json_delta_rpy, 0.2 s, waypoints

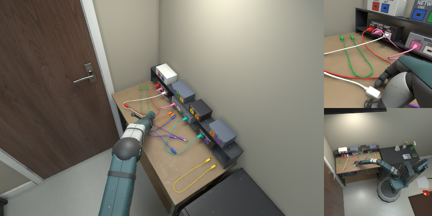R 679 -442 15, 49 15 -86, 30 -95 0, 19, tips 15 23 124, 15 70 125, 6 43 74. Base. Camera 19 -142 977, 54 -35 -76, -52 -86 3

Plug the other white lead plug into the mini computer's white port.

{"arm": {"position": {"x": -0.1, "y": -0.1, "z": -1.1}, "grip": 0.13, "thumb": {"thumb_x": 0.0, "thumb_y": 5.0, "thumb_z": 0.0}, "index": {"index_x": 0.0, "index_y": -5.0, "index_z": 0.0}, "middle": {"middle_x": -0.1, "middle_y": 0.0, "middle_z": -0.4}}, "base": {"forward": 0.1, "left": 0.0, "turn_left": 0.0}}
